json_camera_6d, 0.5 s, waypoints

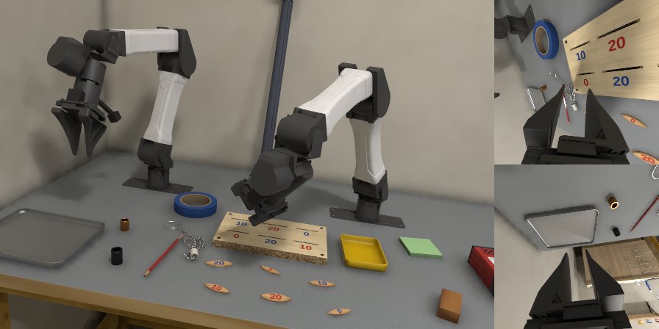R -372 -30 921, -15 97 -20, 99 13 -8, 30. L 14 99 896, -59 54 60, 50 83 -25, 40. Camera 464, 9 -94 -32
{"right": {"position": [-0.372, -0.030, 0.921], "rotation": [0.046, 0.210, 0.977, 0.988, 0.132, -0.075], "gripper": 0.030}, "left": {"position": [0.014, 0.099, 0.896], "rotation": [0.630, -0.156, 0.761, 0.504, 0.827, -0.248], "gripper": 0.040}}

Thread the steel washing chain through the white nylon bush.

{"right": {"position": [-0.372, -0.030, 0.921], "rotation": [0.044, 0.225, 0.973, 0.988, 0.133, -0.075], "gripper": 0.030}, "left": {"position": [0.023, 0.088, 0.896], "rotation": [0.631, -0.157, 0.760, 0.504, 0.827, -0.248], "gripper": 0.040}}
